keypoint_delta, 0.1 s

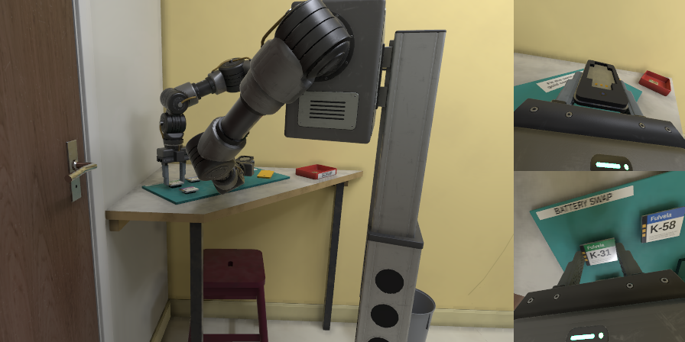R -288 328 1201, 0 100 1, 71 -1 70, 55. L -40 279 1316, 18 0 98, 98 0 -18, 58. Base. Camera 1214, 1 23 97, 100 -4 0

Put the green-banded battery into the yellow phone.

R502464502510500504491501495 L500500500491499502510499498 B500500500
